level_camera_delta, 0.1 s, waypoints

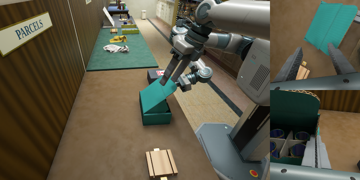R 124 462 629, -95 32 -5, -4 4 100, 2. L 137 308 479, -33 94 9, 75 20 63, 64. Base. Camera 1338, 0 60 80, 100 0 0

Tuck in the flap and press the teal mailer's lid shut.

R500501500500500500498 L493506529493532500500 B500500500
